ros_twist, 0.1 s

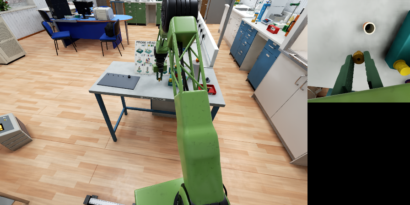R 945 -85 45, 1 0 -100, 3 -100 0, 23. Base. Camera 20 176 679, 71 -16 -69, -22 -97 0

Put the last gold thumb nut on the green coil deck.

twist: {linear: {x: -0.007, y: -0.018, z: 0.228}, angular: {x: -0.03, y: 0.04, z: 0.39}}
gripper: {position: 0.017}
cmd_vel: {linear: {x: 0.000, y: 0.000}, angular: {z: 0.00}}
